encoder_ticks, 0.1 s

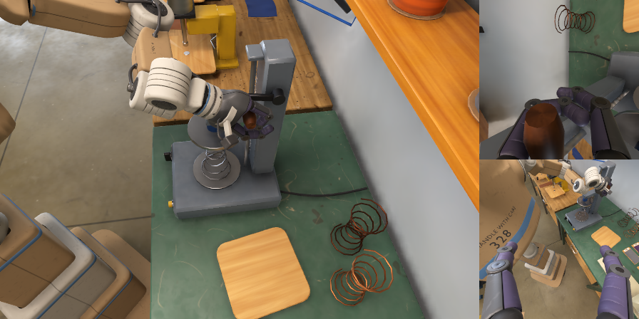R joints 117 32 -77 87 -74 60 159, 326 -77 613, -31 70 -64, 94 31 -12, 126, tips 0 -74 146, 0 74 147. L joints 32 58 -51 116 62 -97 30, 456 520 340, 55 59 -60, -42 -43 -80, 0, tips 0 5 134, 0 21 90. Torso joints 731. Camera 635 143 825, -32 47 -83, 80 60 3
3382,2413,1173,3033,1205,2730,3858,126,0,-74,146,0,74,147,2411,2707,1463,3363,2755,944,2392,0,0,5,134,0,21,90,731

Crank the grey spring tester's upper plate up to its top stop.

3384,2409,1167,3025,1204,2732,3852,126,0,-74,146,0,74,147,2277,2511,1714,3234,2782,1088,2155,0,0,5,134,0,22,87,730
